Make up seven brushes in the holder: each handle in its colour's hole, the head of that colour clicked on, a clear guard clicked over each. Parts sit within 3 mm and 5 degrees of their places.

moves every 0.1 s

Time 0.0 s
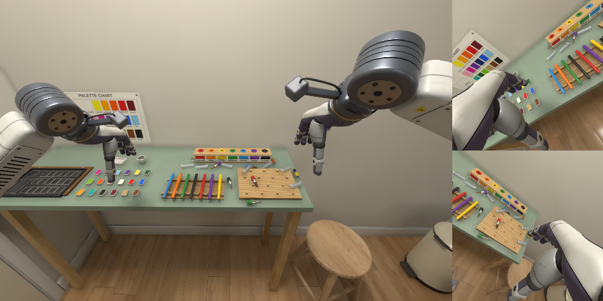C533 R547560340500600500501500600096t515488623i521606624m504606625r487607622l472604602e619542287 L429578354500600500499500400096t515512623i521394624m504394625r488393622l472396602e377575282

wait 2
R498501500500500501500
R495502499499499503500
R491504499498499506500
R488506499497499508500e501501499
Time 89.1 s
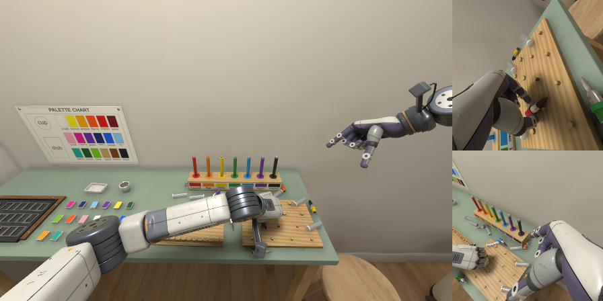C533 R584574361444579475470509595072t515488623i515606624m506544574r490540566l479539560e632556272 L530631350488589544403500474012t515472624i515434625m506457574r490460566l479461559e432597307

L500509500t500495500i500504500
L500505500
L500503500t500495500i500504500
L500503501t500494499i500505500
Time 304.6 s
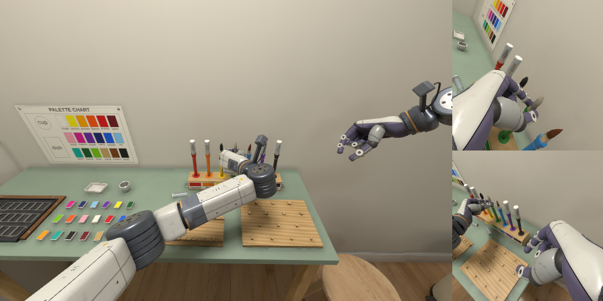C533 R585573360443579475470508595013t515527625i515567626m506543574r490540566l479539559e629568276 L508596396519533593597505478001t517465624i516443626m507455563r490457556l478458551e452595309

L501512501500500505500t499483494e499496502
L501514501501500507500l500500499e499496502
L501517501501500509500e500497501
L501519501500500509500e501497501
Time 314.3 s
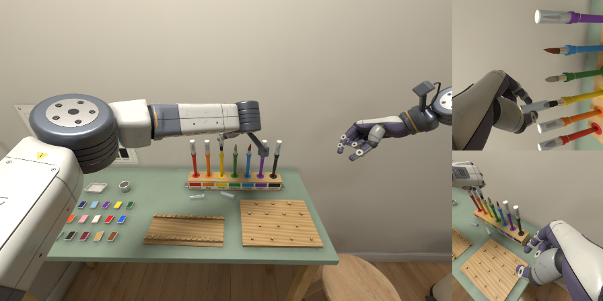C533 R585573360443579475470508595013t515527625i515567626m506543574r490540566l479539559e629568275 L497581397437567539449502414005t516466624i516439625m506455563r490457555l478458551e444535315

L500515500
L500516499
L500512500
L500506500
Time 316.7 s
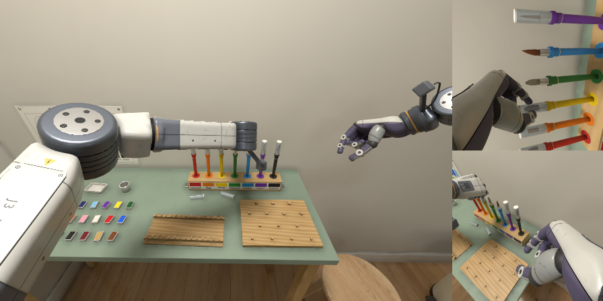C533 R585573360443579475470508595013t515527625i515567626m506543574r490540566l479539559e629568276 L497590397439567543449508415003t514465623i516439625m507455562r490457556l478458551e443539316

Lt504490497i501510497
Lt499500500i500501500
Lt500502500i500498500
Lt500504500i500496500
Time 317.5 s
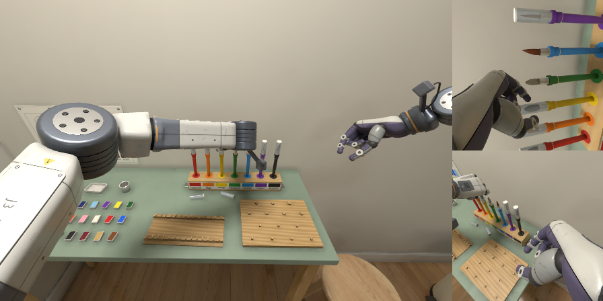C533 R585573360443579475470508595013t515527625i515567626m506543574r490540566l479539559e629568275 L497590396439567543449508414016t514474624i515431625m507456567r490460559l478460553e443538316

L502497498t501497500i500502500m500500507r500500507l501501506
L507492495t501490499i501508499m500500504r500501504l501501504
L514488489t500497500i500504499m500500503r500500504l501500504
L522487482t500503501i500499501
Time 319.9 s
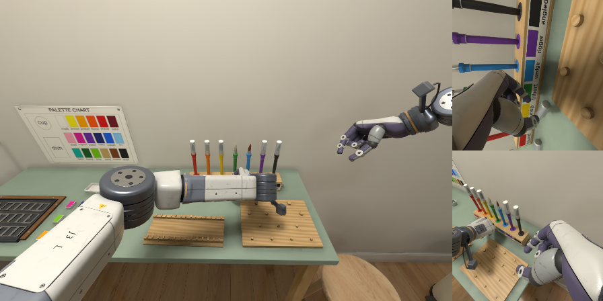C533 R585574360443579475470508595013t515527625i515567626m506543574r490540566l479539559e629568275 L507628378438574525462500407014t515474625i515433625m507456574r490460566l479461560e452570317

hold
hold
L499506501
L498511501
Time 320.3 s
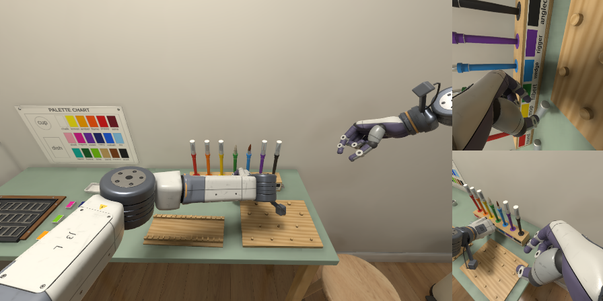C533 R585574360443579475470508595013t515527625i515567626m506543574r490540566l479539559e629568275 L507628379438574525462500407014t515474625i515433625m507456574r490460566l479461560e452571317

L498515501
L498514501
L498512501500501500500
L499509500t500494500i500505500
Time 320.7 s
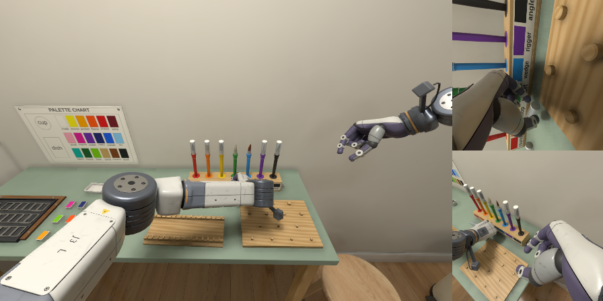C533 R585574360443579475470508595013t515527625i515567626m506543574r490540566l479539559e629568275 L506635379438574525462500408014t515473625i515433626m507456574r490460566l479461560e452574316

L499506500
L500503500t500494500i501506500
L500501500t500495500i501506500
Lt500499499i500502499
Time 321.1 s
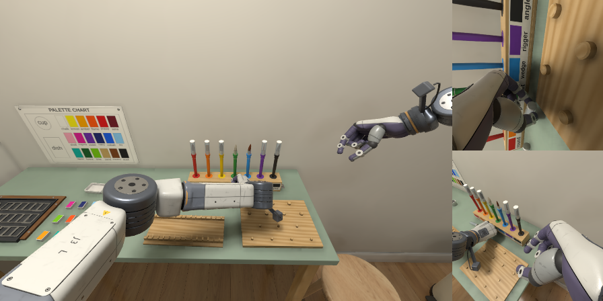C533 R585574360443579475470508595013t515527625i515567626m506543574r490540566l479539559e629568275 L506636379438574526462500408006t515468625i515438626m507456574r490460566l479461560e452575316

Lt501495498i501506498m500500499r500500499l500500499
L500499500t501490497i501510497m500500497r500500497l500500497
L500492499500499498500t501491498i501507498l501500497
L499484499501497495500t501495499i501504499m500500497r500500497
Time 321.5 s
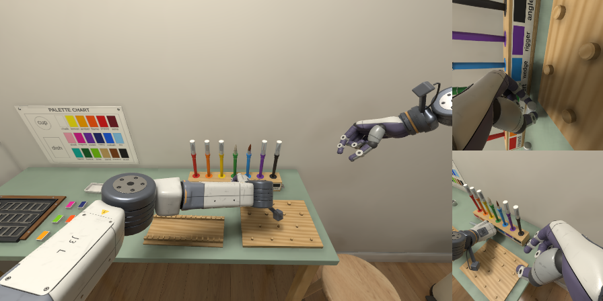C533 R585574360443579475470508595013t515527625i515567626m506543574r490540566l479539559e629568275 L506634379439576525462501407005t515467624i515439625m507456571r490460563l479461557e451574316

L499476497502494490500m500500497r500500497l501499498
L499472496502492486500m500500497e484488503
L499470495502491484500t500495499m500500497r500499498l500499498e483487503
L499471495503491483500
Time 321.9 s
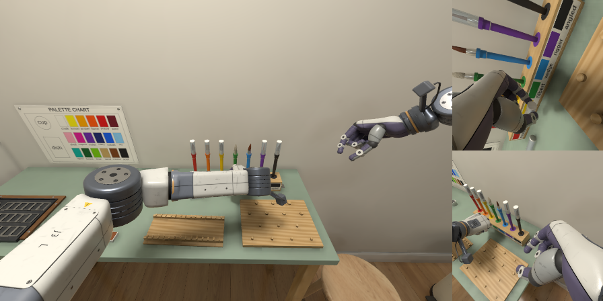C533 R585573360443579475470508595013t515527625i515567626m506543574r490540566l479539559e629568275 L506622377453585522474510404006t516468624i516439626m507456568r490459560l479460555e445570317

L499471495503491483500
L500470496503491483500
L500470496502490483500
L501471497502490482500
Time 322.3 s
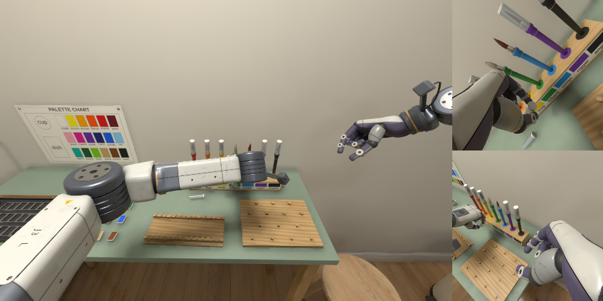C533 R585573360443579475470508595013t515527625i515567626m506543574r490540566l479539559e629568275 L507610375473594521491519402006t516468625i516439626m507456567r491459560l479460554e438568317

L501472498503490482500e487497499
L501473498503491483500e491495500
L502472499503491483500
L503472500503491483500
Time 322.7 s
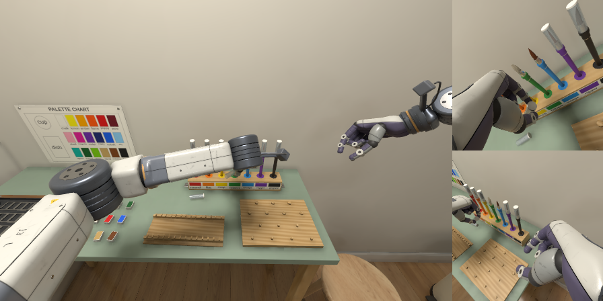C533 R585573360443579475470508595013t515527625i515567626m506543574r490540566l479539559e629568275 L509599375494597523509523403006t516468625i516439626m507456567r491459560l479460554e434566317

L504472501503491483500
L504473503503490483500
L505474505502490483500
L506474506502491482500e500498500
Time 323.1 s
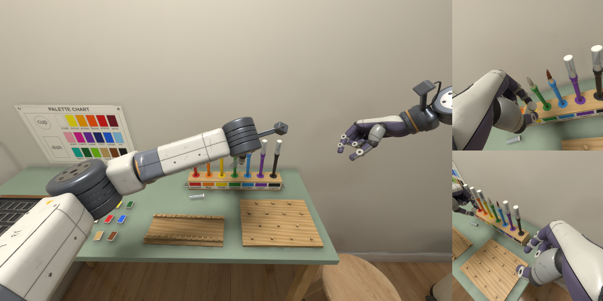C533 R585573360443579475470508595013t515527625i515567626m506543574r490540566l479539559e629568276 L511587376515595527529522407006t516468625i516439626m507456567r491459560l479460554e433566317

L507475508503491482500
L507476510504491483500
L508479512503491483500
L509481516503491483500
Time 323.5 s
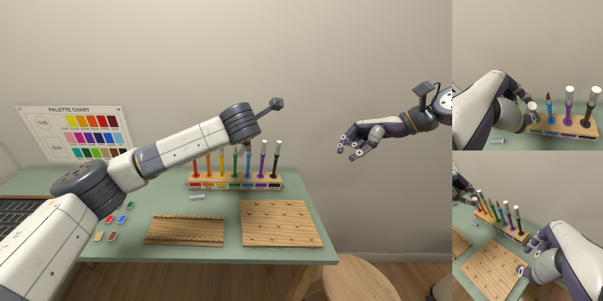C533 R585573360443579475470508595013t515527625i515567626m506543574r490540566l479539559e629568275 L515578381534588534545516412006t516468625i516439626m507456567r491459560l479460554e434567317

L509485519503490483500
L509488521503490483500
L509493523503491482500e510505500
L507498525503491482500
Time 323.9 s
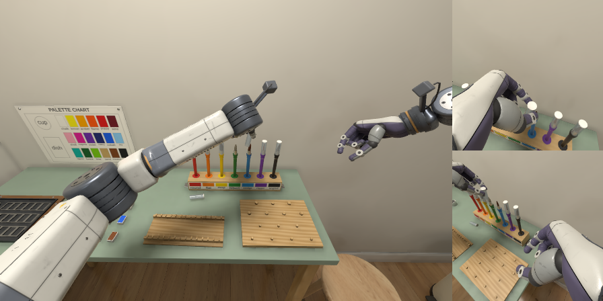C533 R585573360443579475470508595013t515527625i515567626m506543574r490540566l479539559e629568275 L520573390549576543559507420006t516468625i516439626m507456567r491459560l479460554e439569317

L504502522503492485500
L502505517502493489500r499499499
L501504509502496494500
L501502502501499497500
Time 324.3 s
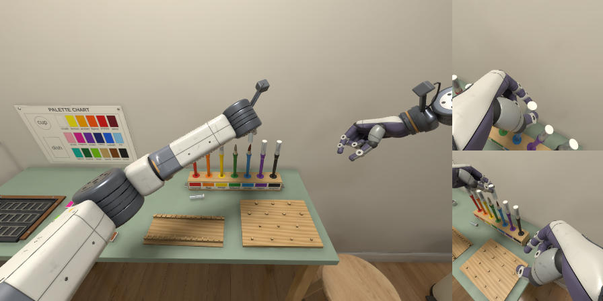C533 R585573360443579475470508595013t515527625i515567626m506543574r490540566l479539559e629568275 L521574396556567549566500425006t516468625i516439626m507456567r490458559l479460554e442572317

hold
hold
hold
L499502501500500501500
L499504501
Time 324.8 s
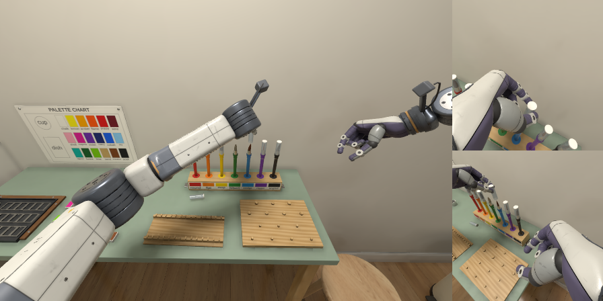C533 R585573360443579475470508595013t515527625i515567626m506543574r490540566l479539559e629568275 L521574396556567549566500425006t516468625i516439626m507456567r490458559l479460554e442572317

L499508501
L499511500
L500512500
L500512500
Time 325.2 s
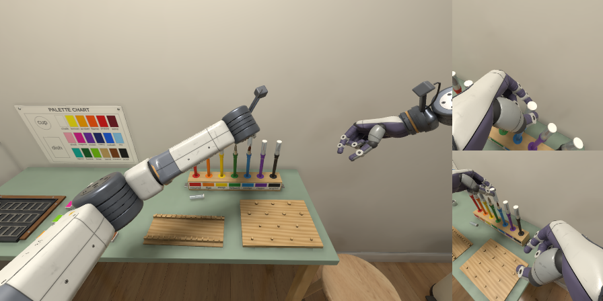C533 R585573360443579475470508595013t515527625i515567626m506543574r490540566l479539559e629568275 L520578396556567549566500425006t516468625i516439626m507456567r490458559l479460554e441575316

L500512500
L500512500
L501512500
L500511500e499502500
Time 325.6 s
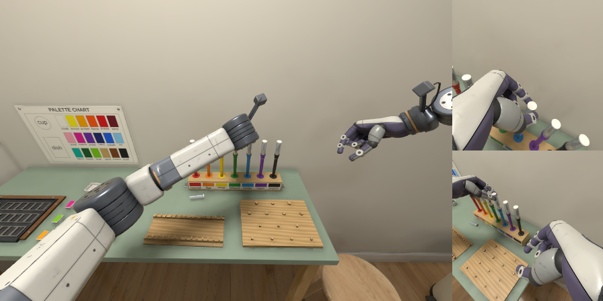C533 R585573360443579475470508595013t515527625i515567626m506543574r490540566l479539559e629568275 L520583396556567549566500425006t516468625i516439626m507456567r490458559l479460554e441578316

L500507500
hold
hold
hold
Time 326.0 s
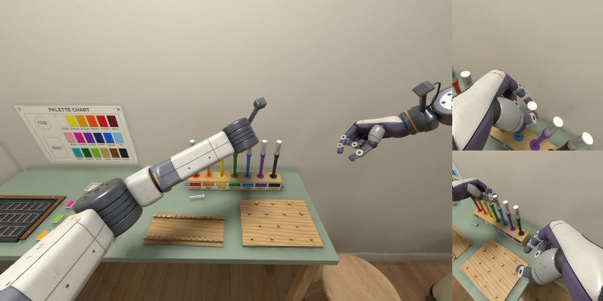C533 R585573360443579475470508595013t515527625i515567626m506543574r490540566l479539559e629568275 L520585396556567549566500425006t516468625i516439626m507456567r490458559l479460554e440578316

L500502500t502491497i501508497m500500499l500500499
L500505500t502490497i501509497m500500498r500499498l500499498
L500507500t502489497i501510497m500500497
L500507500501500501500t500490497r500499498l500499498
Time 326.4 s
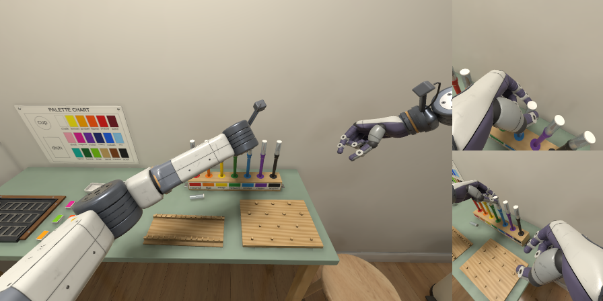C533 R585573360443579475470508595013t515527625i515567626m506543574r490540566l479539559e629568275 L520587396556567549566500425005t517467624i516439625m507456565r490457558l478459552e440579315

L501510499m500499498r500499498
L501512499501500502500
L500512500t499487496i502512496
L500509501t498485495i502514495
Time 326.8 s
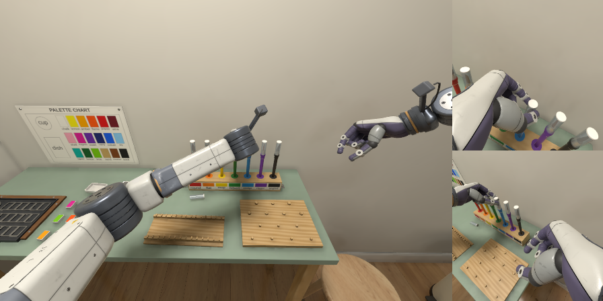C533 R585573360443579475470508595013t515527625i515567626m506543574r490540566l479539559e629568276 L521589397555567551566503425005t519466624i516439625m507455563r490457556l478458551e440580316

L500504502498500500500t498484494i503517494
L500500502498500499500t498481493i503518493
Lt498479492i504521492
L500501501i503522492
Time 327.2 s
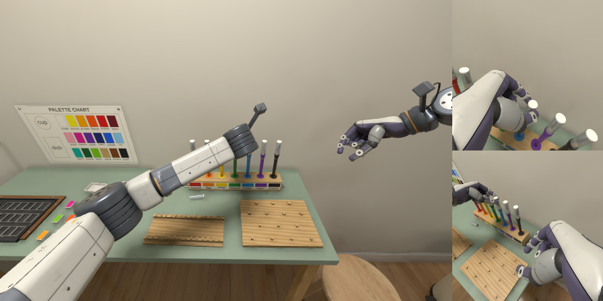C533 R585573360443579475470508595013t515527625i515567626m506543574r490540566l479539559e629568275 L521588396555567550566502425004t518466624i518439625m507455563r490457556l478458551e440580315

R500500500 L500501500t499479492i502522491
hold
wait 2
L500501501
L500500501t500484494i503517494
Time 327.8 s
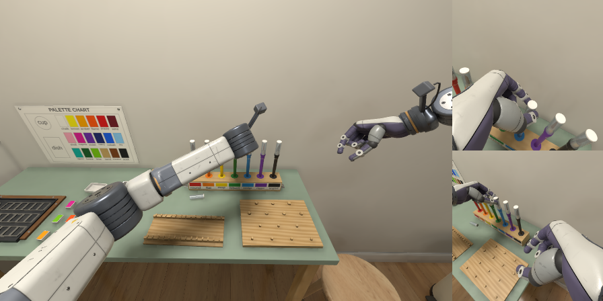C533 R585573360443579475470508595013t515527625i515567626m506543574r490540566l479539559e629568275 L520588396555567550566502425004t517466624i515440625m507455563r490457556l478458551e440580315

Lt500494498i501506498
Lt500501500i500499500
Lt500503500i500497500
Lt500505500i500495500
Lt499507500i500493500m500502503r500502503l501502502
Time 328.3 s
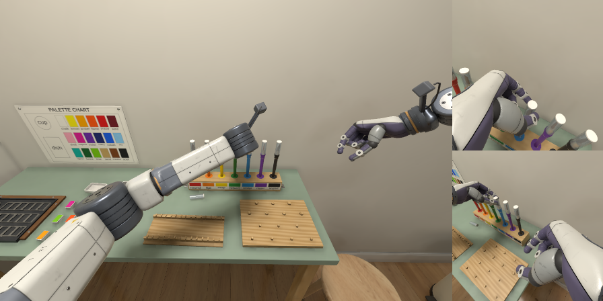C533 R585573360443579475470508595013t515527625i515567626m506543574r490540566l479539559e629568275 L520588396555567550566502425011t517471624i515435625m507455563r490457556l478458551e440580315

Lt499505500i500495500m500501503r500501503l500501503
Lt499503500m499502508r500502506l501502506
L499499500t499500500i500501500m499501507r500501504
L495495496498501503500m500500506r500500502l500500503
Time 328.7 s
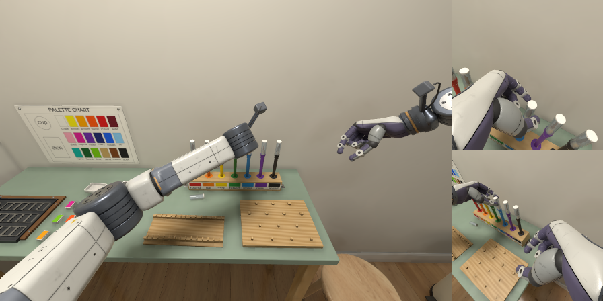C533 R585573360443579475470508595013t515527625i515567626m506543574r490540566l479539559e629568275 L520588396555567549566502425015t516474624i516432625m506457571r490459562l479461557e440580315

L489492491497503506500m500500502r500500502l500500502
L481491485496506509500m500499502r500500502l500500502e478489501
L473494480494508512500r500500502e471488500
L464499475493509514500r500500502e465491497
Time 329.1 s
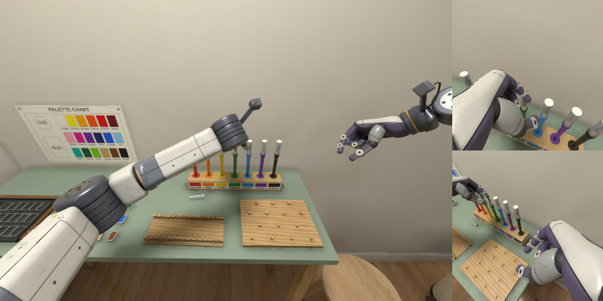C533 R585573360443579475470508595013t515527625i515567626m506543574r490540566l479539559e629568275 L511585389548578540558505419015t515474624i516432625m506456574r490459564l478461559e433576315

L458507472493510515500e460496493
L456514472493510515500r500501501e457499489
L456521473492509515500r500501501e458500487
L457526476492509514500e461502485
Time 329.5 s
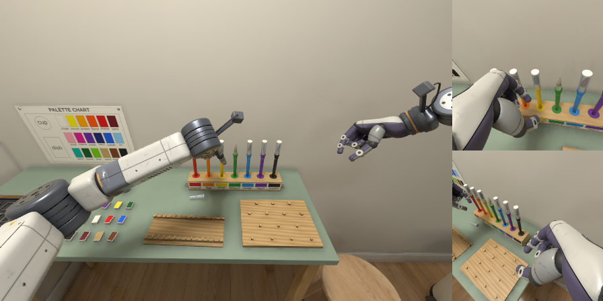C533 R585573360443579475470508595013t515527625i515567626m506543574r490540566l479539559e629568275 L493592377535590526545508411015t515474624i516432625m506456574r490460566l478461559e416575311

L459531479493509514500e464503484
L462535485493509515500
L464540490493509515500
L469545498492510515500
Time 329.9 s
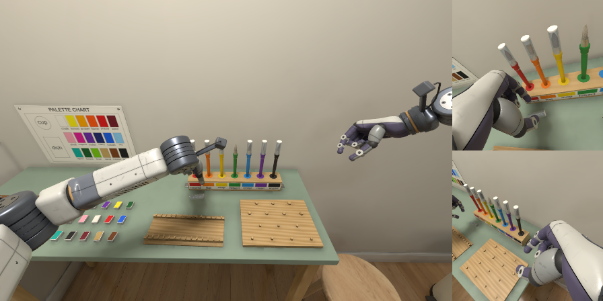C533 R585573360443579475470508595013t515527625i515567626m506543574r490540566l479539559e629568275 L476607371518598513532507405015t515474624i516432625m506456574r490460566l478461559e403577305

L474548505492509514500
L483542511493509514500
L491535514494509514500
L498525514495508513500e516497510
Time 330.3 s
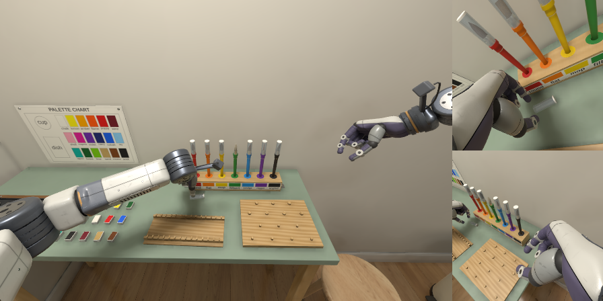C533 R585573360443579475470508595013t515527625i515567626m506543574r490540566l479539559e629568275 L469624375499600502518502402015t515474624i516432625m506456574r490460566l478461559e403580304

L500517511496506510500
L501508506497504506500
hold
hold
hold
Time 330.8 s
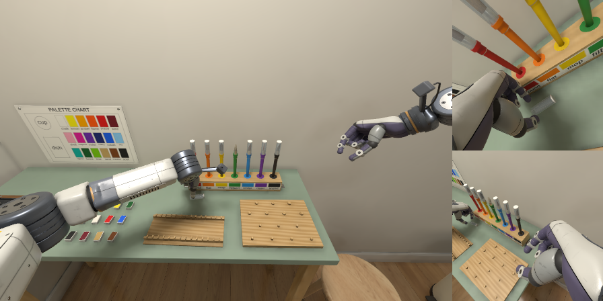C533 R585573360443579475470508595013t515527625i515567626m506543574r490540566l479539559e629568275 L469627377491600498513499401015t515474624i516432625m506456574r490460566l478461559e407579307

L500505501
L500511501
L500515501
L499514500
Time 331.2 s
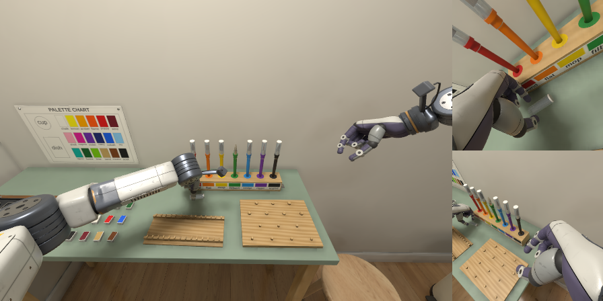C533 R585573360443579475470508595013t515527625i515567626m506543574r490540566l479539559e629568275 L469631377492600498513499401015t515474624i516432625m506456574r490460566l478461559e407580306

L500512500501499500500
L500510500t500496500i500505500
L500506500
L500503500i500505500
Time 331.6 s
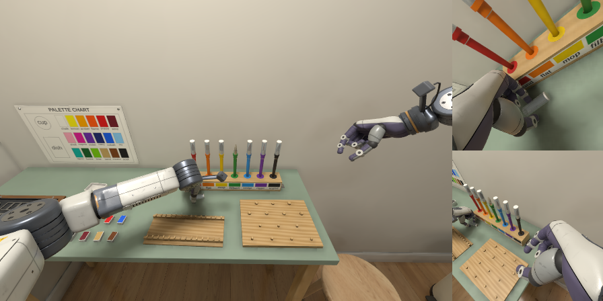C533 R585573360443579475470508595013t515527625i515567626m506543574r490540566l479539559e629568275 L469635377492600499514500401010t516471624i516436626m506456574r490460566l478461559e407583306

L500501500t499497500i500505500
Lt499497500i500505500
Lt499497500i500506500
L500499499t500499500i500503499
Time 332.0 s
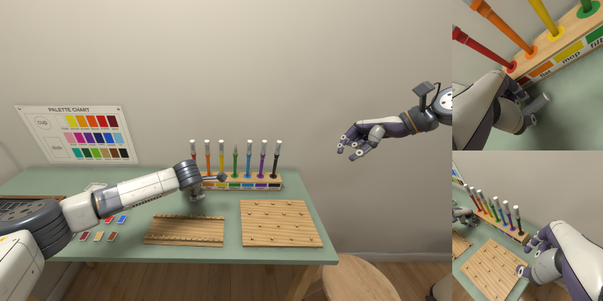C533 R585573360443579475470508595013t515527625i515567626m506543574r490540566l479539559e629568275 L469635377492600499514500401007t515469624i515439626m506456574r490460566l478461559e407583306

L500493498501499498500t501494498i501507497m500500499r500500498l501500499
L500485497503498496500t502489497i502510496m500500497r500500497l501500497
L499478496507495493500t502488496r500500497
L500474494509492490500i502510497m500500497r500500497l501500497
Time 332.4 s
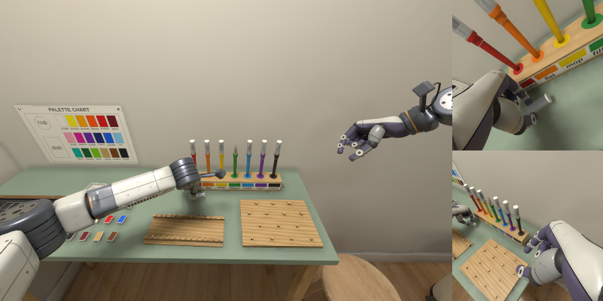C533 R585573360443579475470508595013t515527625i515567626m506543574r490540566l479539559e629568275 L469630376497600504518504402005t515469624i516441625m506456572r490460563l479461557e404582304

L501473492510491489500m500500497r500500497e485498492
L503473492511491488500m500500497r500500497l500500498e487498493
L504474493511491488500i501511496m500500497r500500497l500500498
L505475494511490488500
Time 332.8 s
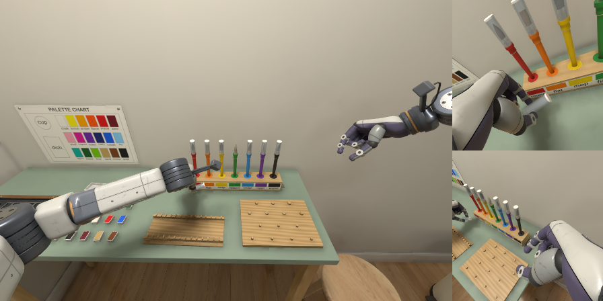C533 R585573360443579475470508595013t515527625i515567626m506543574r490540566l479539559e629568275 L471618374512597520532515406005t515468624i516440625m506456568r490460560l479460554e399582301

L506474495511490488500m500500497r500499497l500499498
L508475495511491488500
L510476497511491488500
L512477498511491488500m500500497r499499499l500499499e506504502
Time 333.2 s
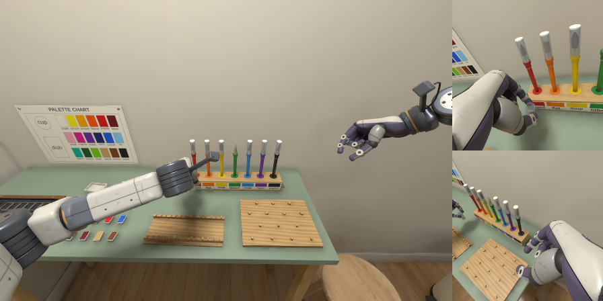C533 R585573360443579475470508595013t515527625i515567626m506543574r490540566l479539559e629568275 L474607373525589538548523415005t515468624i516441625m506456565r490459557l479460552e399584300

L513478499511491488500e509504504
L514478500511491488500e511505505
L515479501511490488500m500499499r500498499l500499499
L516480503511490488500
